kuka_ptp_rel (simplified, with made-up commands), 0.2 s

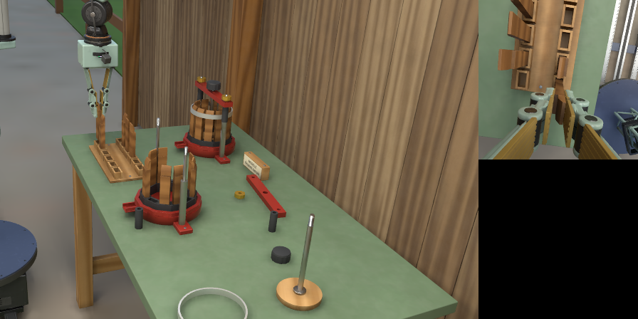R joints -39 42 140 0 -2 61, 418 312 154, 0 0 -100, -39 -92 0, 13. Torso joints 239. Base. Camera 1955 -819 832, -57 72 -40, 76 65 9

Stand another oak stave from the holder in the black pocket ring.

PTP_REL {A1 -0.01, A2 -5.51, A3 -0.23, A4 -0.43, A5 5.75, A6 0.43}
GRIP(0.0)
